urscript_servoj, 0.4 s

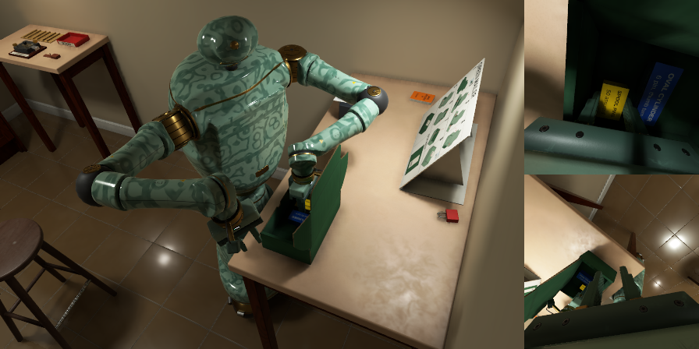R joints 131 61 -112 102 -95 99 -153, 484 -289 212, 5 24 -97, -31 -92 -25, 30. L joints 92 13 -98 111 110 -100 151, 371 -3 19, 1 -1 -100, 37 -93 1, 39. Torso joints 293. Base. Camera 994 -563 983, -60 40 -69, 64 76 -12
servoj([2.2779, 1.0569, -1.9469, 1.7842, -1.6571, 1.7192, -2.6715]) # right
rq_move(185) # right
servoj([1.6088, 0.2297, -1.7151, 1.9363, 1.9255, -1.7404, 2.6411]) # left
rq_move(164) # left
set_torso([0.293])
set_base([0.000, 0.000, 0.0000])

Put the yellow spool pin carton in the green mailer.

servoj([1.6162, 0.2291, -1.7128, 1.9370, 1.9356, -1.7424, 2.6421]) # left
rq_move(129) # left
set_base([0.000, 0.000, -0.0001])
